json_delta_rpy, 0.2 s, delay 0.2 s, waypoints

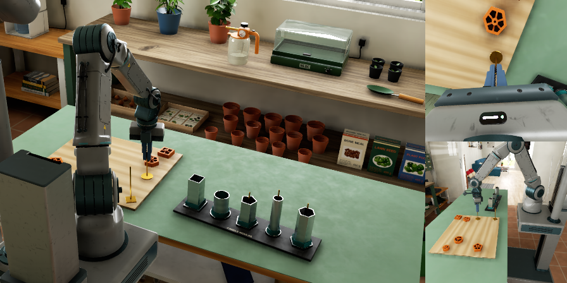R 502 99 96, 1 0 -100, 39 -92 0, 3. Base. Camera -868 -679 1047, 81 32 -49, 40 -91 6

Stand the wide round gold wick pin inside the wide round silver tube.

{"arm": {"position": {"x": 0.0, "y": 0.0, "z": 30.0}, "rotation": {"roll": -0.3, "pitch": 0.2, "yaw": 0.0}, "grip": 0.00}, "base": {"forward": 0.1, "left": 0.1, "turn_left": 0.0}}
